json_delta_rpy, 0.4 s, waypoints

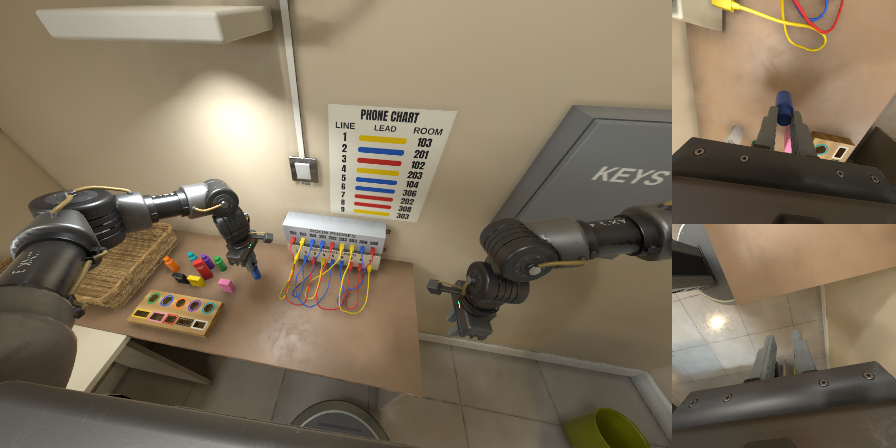R 374 -253 996, 0 0 -100, 100 -5 0, 22. L 525 346 930, 0 0 -100, -100 3 0, 18. Base. Camera 131 10 1571, 69 9 -72, 12 -99 0

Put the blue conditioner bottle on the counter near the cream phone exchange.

{"right": {"position": {"x": -0.2, "y": 0.2, "z": 0.1}, "rotation": {"roll": 0.0, "pitch": 0.1, "yaw": 0.1}}, "left": {"position": {"x": -26.8, "y": -115.1, "z": 3.0}, "rotation": {"roll": -0.2, "pitch": 0.2, "yaw": 0.0}, "grip": 0.15}, "base": {"forward": 0.1, "left": 0.0, "turn_left": 0.0}}
